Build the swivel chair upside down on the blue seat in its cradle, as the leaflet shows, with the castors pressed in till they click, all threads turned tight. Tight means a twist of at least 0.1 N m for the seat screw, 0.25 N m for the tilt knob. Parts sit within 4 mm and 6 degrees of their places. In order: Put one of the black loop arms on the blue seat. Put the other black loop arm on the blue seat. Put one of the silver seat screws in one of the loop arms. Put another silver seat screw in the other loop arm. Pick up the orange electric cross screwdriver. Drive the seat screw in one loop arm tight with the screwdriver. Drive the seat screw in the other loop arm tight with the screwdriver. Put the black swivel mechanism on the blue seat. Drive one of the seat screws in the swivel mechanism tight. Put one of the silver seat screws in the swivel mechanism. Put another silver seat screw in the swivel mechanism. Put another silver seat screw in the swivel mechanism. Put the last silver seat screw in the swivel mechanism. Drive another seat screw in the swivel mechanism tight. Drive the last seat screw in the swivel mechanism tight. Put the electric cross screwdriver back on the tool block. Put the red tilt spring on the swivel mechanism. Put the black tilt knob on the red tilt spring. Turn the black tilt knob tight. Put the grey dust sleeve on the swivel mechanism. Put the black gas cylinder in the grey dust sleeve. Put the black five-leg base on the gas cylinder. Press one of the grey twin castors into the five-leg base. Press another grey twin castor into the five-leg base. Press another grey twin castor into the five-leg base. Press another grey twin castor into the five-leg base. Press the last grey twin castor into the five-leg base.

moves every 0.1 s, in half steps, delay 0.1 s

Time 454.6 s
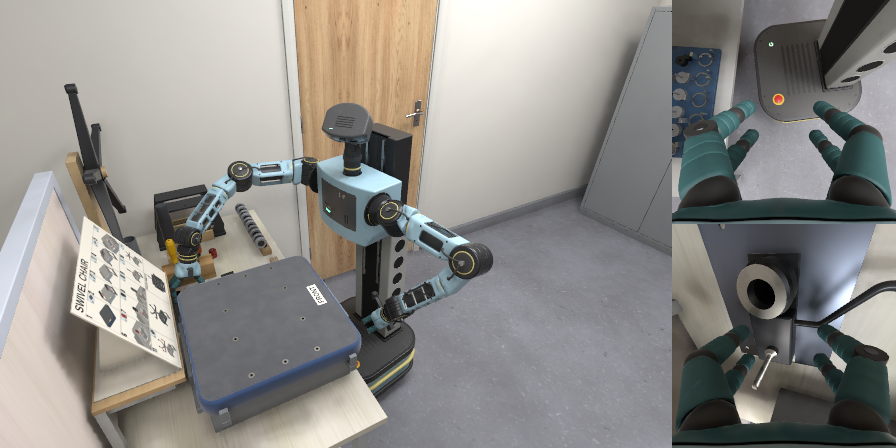C531 R364728509484595473583528549070t518456632i519543631m481543631r481457631e406648588 L531764505472583548587500550059t519538631i519462631m481462631r481538631e590657461

R485496535505504518500e493496529
R483496532505504513500
R480498527506504511500
R480500522504502507500
R485500518503502505500
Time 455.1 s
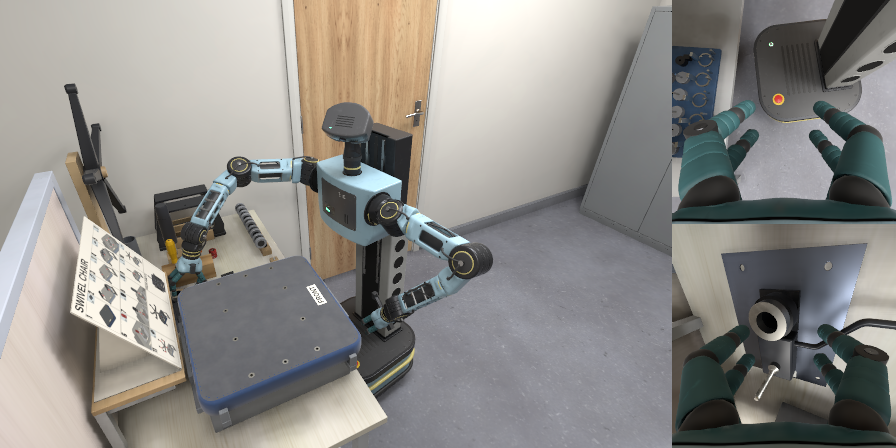C531 R360728516473594478581535548070t518456632i519543631m481543631r481457631e405647593 L531764505472583548587500550059t519538631i519462631m481462631r481538631e589657461

R491500512
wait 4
R501498502
hold
hold
hold
R492506498503500501500t500502500i500498500m500498500r500502500
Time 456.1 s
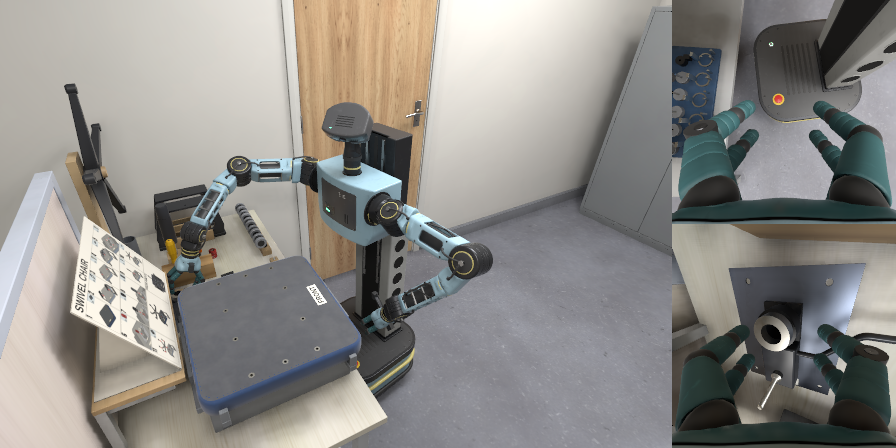C531 R358728517471593479580536548070t518456632i519543631m481543631r481457631e405647593 L531764505472583548587500550059t519538631i519462631m481462631r481538631e589657461

R484512495t500505500i500490500m500490500r500509500
R478516494504500500500t500502500i500498500m500498500r500501500
R479518495t500508499i500487499m500487499r500513499
R482518496504500498500t500499500i500503500m500503500r500497500
R489518497504500498500t500498500i500504500m500504500
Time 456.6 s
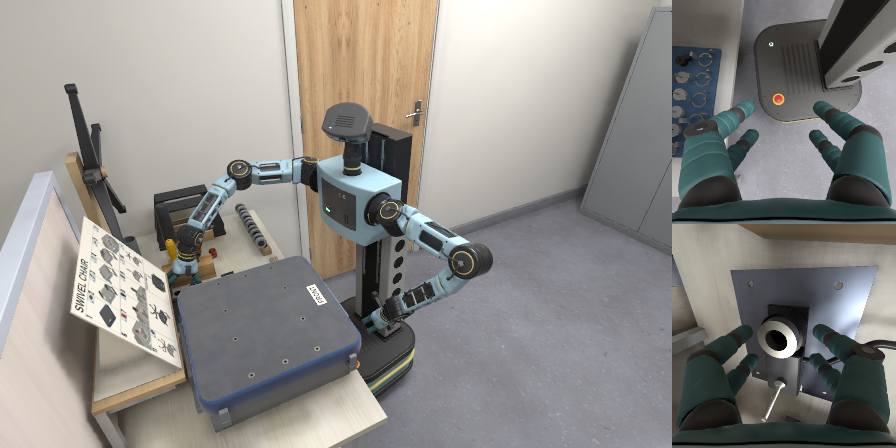C531 R355730516471594481580534548056t518462631i519535631m481535631r481465631e406651589 L531764505472583548587500550059t519538631i519462631m481462631r481538631e589657461

R492518498503500496500
R495520498503500496500
R496518497503500496500
R497518499503500496500
R498512501503500496500
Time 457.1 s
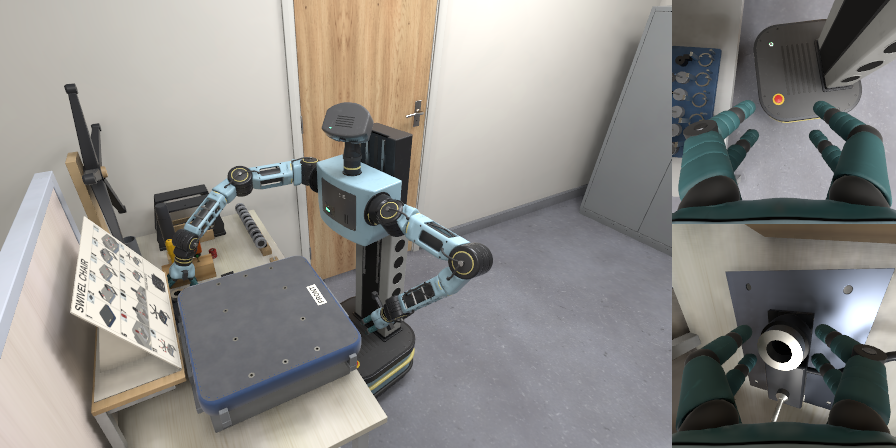C531 R353735515475595483581530550065t518459631i519541631m481541631r481459631e407655584 L531764505472583548587500550059t519538631i519462631m481462631r481538631e589657461

hold
R501502502
hold
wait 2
Rt500511500i500488500m500488500r500511500
hold
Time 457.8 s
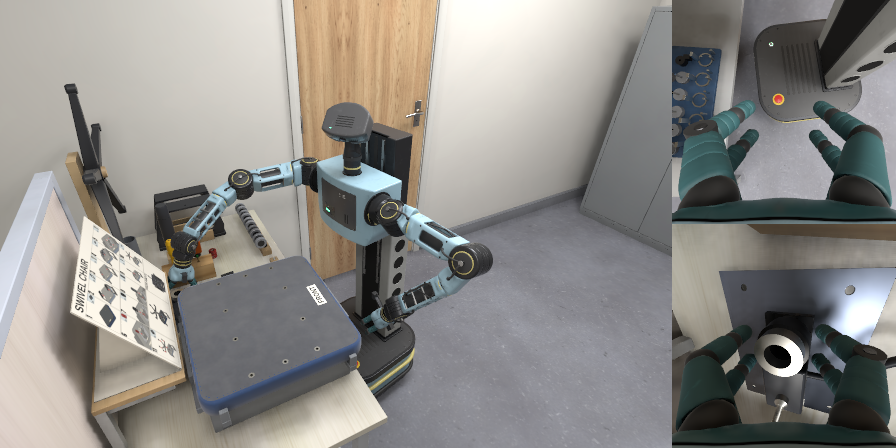C531 R353736515476596484582529550065t518459631i519540631m481540631r481459631e407657583 L531764505472583548587500550059t519538631i519462631m481462631r481538631e589657461

Rt500512500i500488500m500488500r500512500
Rt500512500i500488500m500488500r500513500
Rt500506498i500491498m500492498r500508498
Rt500517495i500473492m500475492r500524492
Rt500527489i500458481m500460481r500539482
Rt500530488i500456478m500457479r500542479
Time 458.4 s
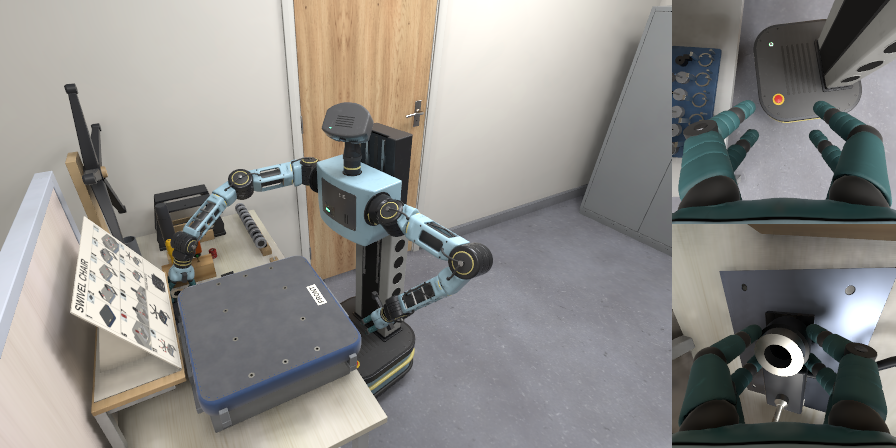C531 R353736515476596484582529550043t519470631i519530631m481528631r481471631e407656583 L531764505472583548587500550059t519538631i519462631m481462631r481538631e589657461

Rm500459479
Rt499525491i500456478m500459479
Rt499520493i500460480m500462481r500532485
Rt499521493m500460480r500533485
Rt499522492i500458478m500459478r500535483
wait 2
R501496502
R505490504
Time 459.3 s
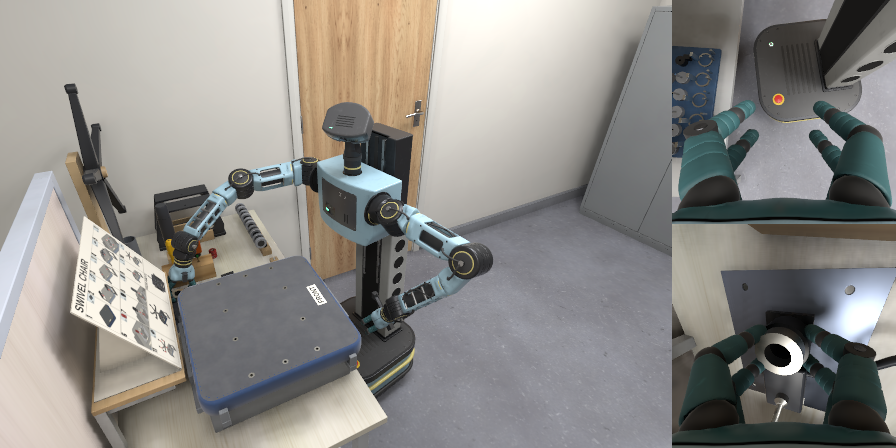C531 R353736515475595484581530550037t520475629i519528631m481527631r481476629e407656584 L531764505472583548587500550059t519538631i519462631m481462631r481538631e589658461

R515488510500504500500
R529488516
R542488523500506500500i501457477
R548488526502506499500
R551486527501504497500
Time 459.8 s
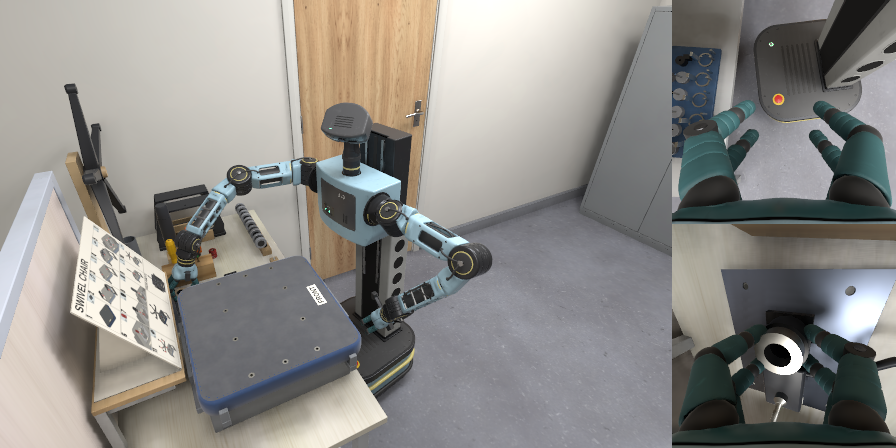C531 R358735518474595484583530547037t520475629i519528631m481526631r481475630e406652589 L531764505472583548587500550059t519538631i519462631m481462631r481538631e590657461

R551488527501504497500e493484541
R551488527501504497500
R550490525501504497500
R550490525501504497500
R551492527499504498500e495498532
